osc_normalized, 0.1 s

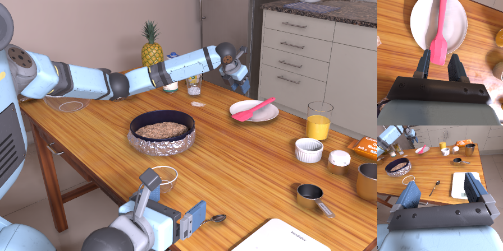R 524 -63 1008, 49 86 -12, 87 -50 2, 94. L 669 752 912, 34 38 -86, 75 -66 1, 40. Camera 607 -621 1461, -9 88 -46, 100 9 -2

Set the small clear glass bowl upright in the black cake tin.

[0.000, 0.000, 0.000, 0.000, 0.000, 0.000, -1.00, -0.097, -0.107, 0.015, 0.005, -0.007, -0.013, 0.16]
